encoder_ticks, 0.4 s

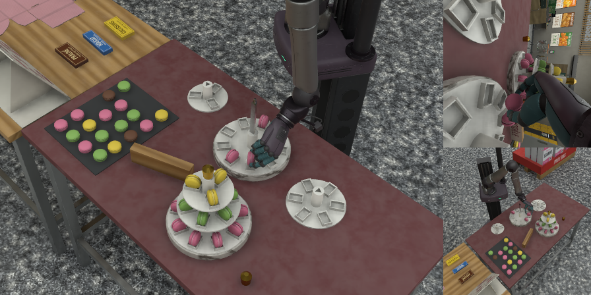R joints -61 49 11 125 46 -57 -72, 316 356 76, 67 -21 -71, 30 95 0, 23, tips 15 20 124, 15 72 125, 6 45 63, -10 42 56, -22 42 51. Torso joints 752. Base. Camera 665 1454 1439, -15 -64 -75, -98 22 1
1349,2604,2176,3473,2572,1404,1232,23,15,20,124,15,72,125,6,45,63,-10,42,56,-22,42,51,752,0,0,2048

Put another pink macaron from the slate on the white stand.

1348,2649,2171,3458,2551,1382,1256,8,16,33,122,16,60,123,6,44,63,-10,42,56,-21,41,52,752,0,0,2048
